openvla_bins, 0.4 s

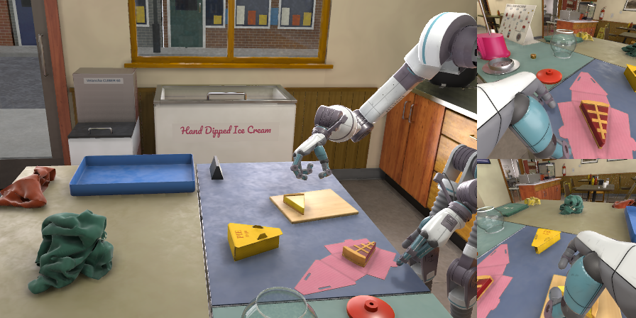R 253 71 1479, 14 97 -21, -95 8 -30, 25, tips 24 27 133, 25 90 135, 9 54 93. L 468 260 1226, -53 66 53, 47 -30 83, 51, tips 22 -9 153, 22 -107 154, 9 -55 92. Base. Camera 722, 3 -93 -36

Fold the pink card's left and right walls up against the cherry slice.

159 186 87 128 130 128 54 128 128 128 128 128 128 128 128 128 124 135 133 128 128 128 64 130 119 114 130 137 115 128 128 128 128 128 128
